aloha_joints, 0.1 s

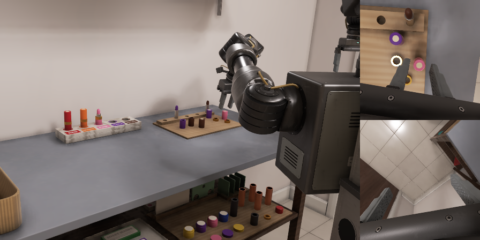R joints 141 16 -141 69 -84 55 122, 572 -312 263, 0 0 -100, 0 100 0, 110. L joints 108 -4 -122 39 -74 21 -26, 731 139 69, 28 10 -96, 34 -94 0, 37. Torso joints 549. Base. Camera -761 623 460, 94 -18 -29, -17 -98 5
[1.880, -0.065, -2.124, 0.689, -1.298, 0.369, -0.450, 0.34, 2.455, 0.287, -2.464, 1.197, -1.464, 0.963, 2.134, 1.00, 0.549, 0.000, 0.000, 0.000]

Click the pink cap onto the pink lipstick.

[1.867, -0.067, -2.127, 0.684, -1.289, 0.363, -0.448, 0.34, 2.455, 0.286, -2.465, 1.196, -1.463, 0.964, 2.133, 1.00, 0.549, 0.000, 0.000, 0.000]
